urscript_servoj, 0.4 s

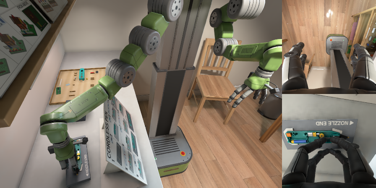R joints 56 44 -3 42 150 98 85, 387 -656 53, 1 0 -100, 99 14 1, 8, tips 19 -12 146, 18 11 145, -18 6 146, -18 -5 146. L joints -5 -58 91 84 111 158 -154, 348 172 253, 0 0 -100, 0 -100 0, 126, tips 18 74 147, 18 -74 147, -18 -74 147, -18 74 147. Torso joints 824. Base. Camera 786 -469 734, -75 20 -63, 22 97 5
servoj([0.9845, 0.7624, -0.0570, 0.7245, 2.6241, 1.7139, 1.4919]) # right
rq_move(240) # right
set_thumb([0.019, -0.012, 0.146]) # right
set_index([0.018, 0.011, 0.145]) # right
set_middle([-0.018, 0.006, 0.146]) # right
set_ring([-0.018, -0.005, 0.146]) # right
servoj([-0.0906, -1.0208, 1.5954, 1.4585, 1.9388, 2.7615, -2.6836]) # left
rq_move(0) # left
set_thumb([0.018, 0.074, 0.147]) # left
set_index([0.018, -0.074, 0.147]) # left
set_middle([-0.018, -0.074, 0.147]) # left
set_ring([-0.018, 0.074, 0.147]) # left
set_torso([0.824])
set_base([0.000, 0.000, 0.0000])

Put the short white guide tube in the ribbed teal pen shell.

servoj([0.9836, 0.7650, -0.0574, 0.7221, 2.6237, 1.7134, 1.4935]) # right
rq_move(243) # right
set_thumb([0.019, -0.013, 0.147]) # right
set_index([0.018, 0.012, 0.145]) # right
set_middle([-0.018, 0.011, 0.146]) # right
set_ring([-0.018, -0.011, 0.146]) # right
servoj([-0.0914, -1.0204, 1.5961, 1.4576, 1.9382, 2.7619, -2.6832]) # left
